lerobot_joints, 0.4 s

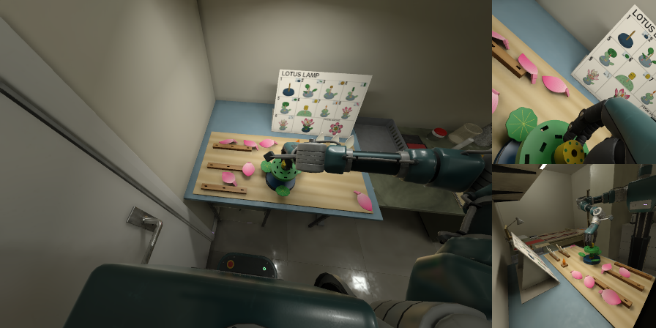R joints 84 51 -110 125 33 -66 87, 478 -110 145, 0 -1 -100, 100 8 0, 23, tips 15 28 124, 24 65 125, 7 67 125, -11 43 56, -22 42 51. Torso joints 796. Base. Head 7 58. Camera 121 3 684, 53 6 -85, 11 -99 0
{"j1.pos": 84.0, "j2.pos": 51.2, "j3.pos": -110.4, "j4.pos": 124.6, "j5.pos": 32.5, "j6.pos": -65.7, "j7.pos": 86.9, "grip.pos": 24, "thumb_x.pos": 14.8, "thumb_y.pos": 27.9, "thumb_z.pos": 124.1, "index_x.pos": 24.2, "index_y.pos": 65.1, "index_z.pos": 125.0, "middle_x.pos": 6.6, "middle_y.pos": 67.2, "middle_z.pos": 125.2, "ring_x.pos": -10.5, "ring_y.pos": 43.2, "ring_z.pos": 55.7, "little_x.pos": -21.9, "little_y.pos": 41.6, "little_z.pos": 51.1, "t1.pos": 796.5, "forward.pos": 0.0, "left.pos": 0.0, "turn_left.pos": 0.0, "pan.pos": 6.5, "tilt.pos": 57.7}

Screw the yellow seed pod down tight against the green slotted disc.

{"j1.pos": 77.2, "j2.pos": 36.0, "j3.pos": -101.0, "j4.pos": 116.3, "j5.pos": 43.9, "j6.pos": -102.6, "j7.pos": 128.4, "grip.pos": 9, "thumb_x.pos": 16.1, "thumb_y.pos": 41.0, "thumb_z.pos": 120.2, "index_x.pos": 23.1, "index_y.pos": 59.2, "index_z.pos": 123.3, "middle_x.pos": 6.4, "middle_y.pos": 60.8, "middle_z.pos": 122.8, "ring_x.pos": -10.3, "ring_y.pos": 42.9, "ring_z.pos": 55.5, "little_x.pos": -21.1, "little_y.pos": 40.8, "little_z.pos": 51.8, "t1.pos": 797.1, "forward.pos": 0.1, "left.pos": 0.0, "turn_left.pos": 0.0, "pan.pos": 6.5, "tilt.pos": 57.7}
